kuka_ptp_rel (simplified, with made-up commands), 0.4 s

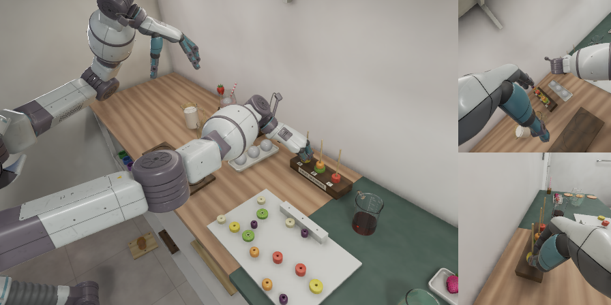R joints 120 -4 -99 40 -130 83 -44, 1048 52 67, 47 12 -88, 24 -97 0, 0, tips 24 44 153, 24 73 154, 9 56 79. L joints 114 50 -38 112 68 -112 45, 686 273 400, 0 0 -100, -100 0 0, 119, tips 21 14 152, 30 -130 154, 6 -130 154. Torso joints 363. Base. Camera 584 -700 756, 19 78 -60, 94 -32 -11

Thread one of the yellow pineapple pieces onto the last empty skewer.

R: PTP_REL {A1 0.14, A2 0.08, A3 0.05, A4 0.12, A5 0.06, A6 0.10, A7 -0.06}
R: SET_thumb({thumb_x -0.1, thumb_y -2.9, thumb_z 0.2})
R: SET_index({index_x -0.5, index_y 2.9, index_z 0.3})
